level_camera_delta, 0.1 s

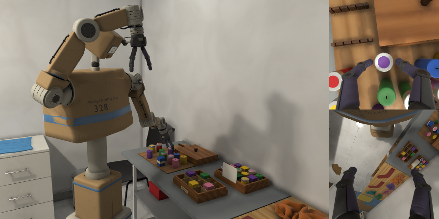R -105 72 1244, 12 99 -7, 50 0 87, 126, tips 0 -74 146, 0 74 147. L 55 715 1965, 36 91 19, 46 0 -89, 53, tips 0 35 146, 0 -35 147. Base. Camera 781, 0 21 98, 100 -1 0

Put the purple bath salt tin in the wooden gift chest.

R500500500 L500500500500500500492t500496501i500505500 B500500500
